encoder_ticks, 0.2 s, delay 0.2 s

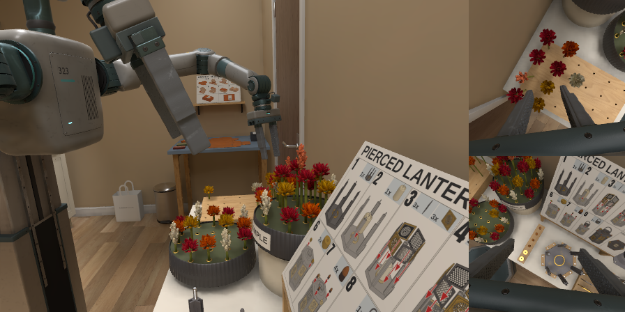R joints 103 79 -83 125 -85 84 -158, 514 -390 418, 34 16 -93, 43 -90 0, 128. L joints 104 44 -120 97 98 -57 1, 665 258 232, 14 -15 -98, -74 -67 0, 53. Torso joints 842. Base. Camera 613 -780 475, -8 97 -23, 100 7 -5
3221,2942,1101,3472,1081,3000,252,128,3232,2546,686,3151,3161,1395,2062,53,842,0,0,2048

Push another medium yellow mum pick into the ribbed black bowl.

3221,2942,1102,3472,1082,3001,252,128,3151,2523,657,3116,3107,1478,2073,53,842,0,0,2048
